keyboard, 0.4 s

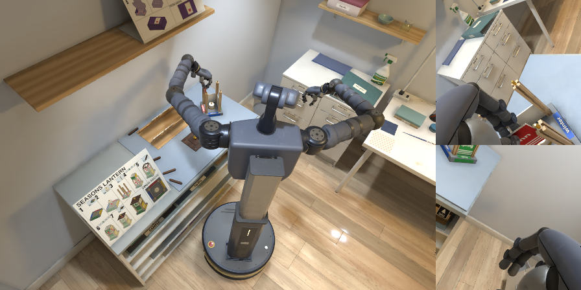R 604 1170 1240, 0 100 0, -68 0 74, 24, tips 15 27 125, 23 67 125, 6 66 125, -10 40 66, -22 39 60. L -30 1174 1360, 0 100 1, -98 0 -19, 0, tips 14 -40 124, 24 -53 125, 6 -52 125, -10 -43 56, -22 -42 51. Base. Camera 1415, 3 79 61, 100 -4 0

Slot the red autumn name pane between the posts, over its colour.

L> d2 f43 k3 j15 thumb 1 2 1 index 0 -1 1 middle 0 -3 1
